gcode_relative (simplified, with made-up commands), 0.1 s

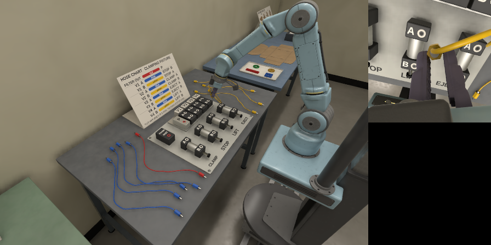R 528 49 171, 21 10 -97, 45 -89 0, 14. Base. Camera 110 875 747, 46 -61 -64, -81 -59 -1

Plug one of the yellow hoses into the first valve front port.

G91 G1 X14.5 Y22.3 Z-8.6 A1.6 B-4.3 C1.0 S0.0
